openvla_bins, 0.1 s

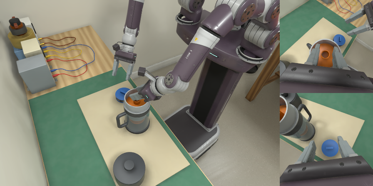R -93 -88 986, -24 94 23, -91 -30 29, 66. L -14 1 829, -61 18 77, 53 -64 56, 39. Camera 1678, 0 -66 -75

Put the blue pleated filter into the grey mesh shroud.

129 136 141 133 133 131 179 134 129 113 127 122 121 106
